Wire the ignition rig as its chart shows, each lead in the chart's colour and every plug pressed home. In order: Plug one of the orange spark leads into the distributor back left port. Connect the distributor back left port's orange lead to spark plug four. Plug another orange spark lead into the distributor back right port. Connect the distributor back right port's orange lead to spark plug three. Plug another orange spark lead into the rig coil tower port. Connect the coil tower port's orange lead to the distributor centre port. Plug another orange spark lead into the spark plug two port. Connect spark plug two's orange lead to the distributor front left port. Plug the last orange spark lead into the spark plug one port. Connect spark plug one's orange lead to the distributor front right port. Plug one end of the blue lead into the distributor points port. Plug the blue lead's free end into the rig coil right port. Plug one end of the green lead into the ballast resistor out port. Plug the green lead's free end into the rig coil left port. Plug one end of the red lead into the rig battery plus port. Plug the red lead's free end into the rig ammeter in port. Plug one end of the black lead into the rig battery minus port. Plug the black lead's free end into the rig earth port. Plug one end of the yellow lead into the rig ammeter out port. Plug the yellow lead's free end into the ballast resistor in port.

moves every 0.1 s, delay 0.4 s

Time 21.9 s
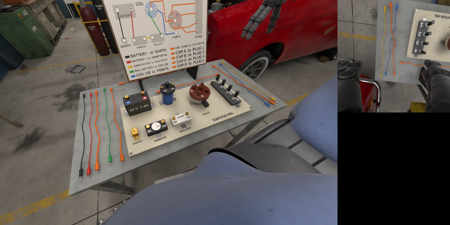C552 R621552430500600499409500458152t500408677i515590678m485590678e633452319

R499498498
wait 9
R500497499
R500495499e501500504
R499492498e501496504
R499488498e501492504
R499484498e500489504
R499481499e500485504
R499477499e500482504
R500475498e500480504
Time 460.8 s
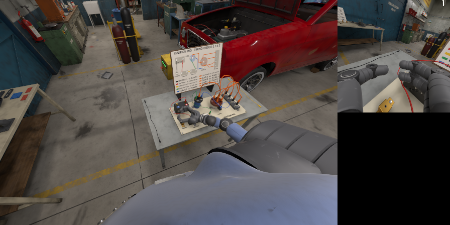C552 R519683397416529546543483589023t500476659i515522660m485522660e651646266

R482500512497487492500
R482500513498488492500
R482502513498489492500
R482502513498489492500
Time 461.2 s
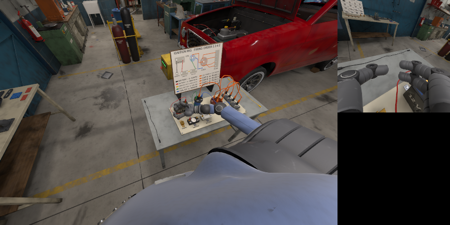C552 R509684403413542526521484596023t500476659i515522660m485522660e653638295

R482502512499488493500
R482502512499488492500
R481503512500488492500
R481502512500489491500
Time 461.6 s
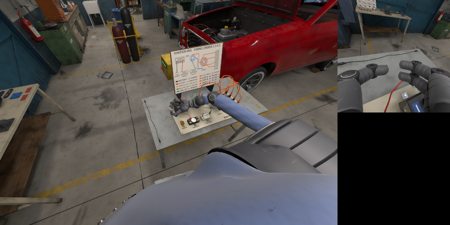C552 R502685408415552510503486599023t500476659i515522660m485522660e646635316

R481503512500488491500
R480503512501488491500
R479504513501487491500
R478504513502486490500
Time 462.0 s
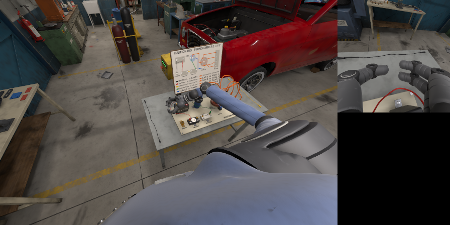C552 R495688413420560496486487598023t500476659i515522660m485522660e635633334

R477503514503486490500
R477504514503486489500
R476504514504485489500
R475503514505484490500e447475542
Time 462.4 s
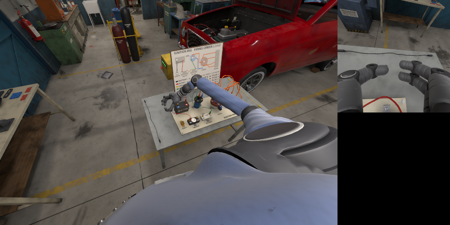C552 R488690418430569484468489594023t500476659i515522660m485522660e620632351

R476503514505484490500e452466541
R478502514506485491500e455462539
R478503513506485491500e453462535
R477503514507483491500e446460533
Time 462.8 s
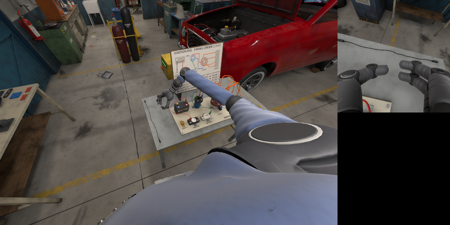C552 R480693425444578474448491585023t500476659i515522660m485522660e600626367

R474503517508481491500e438459530
R471502519509478492500e430460526
R469503520511476492500e426458522
R467502521512474492500e421454517
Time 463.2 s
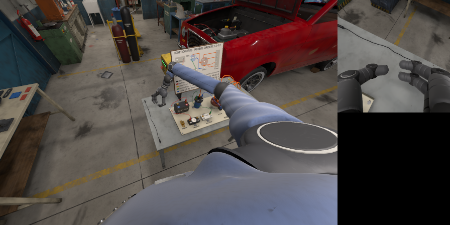C552 R471695431460586469429493570023t500476659i515522660m485522660e582612383

R467502522513472493500e420452511
R467502522513472495500e424458504
R468503522514472497500e432469499
R469506521514472498500e441482493
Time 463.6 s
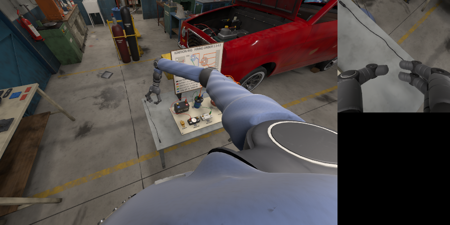C552 R460698439480593470411495545023t500476659i515522660m485522660e556595394

R470509519513472499500
R473513516512475500500
R479514512509480501500
R485516508507485501500
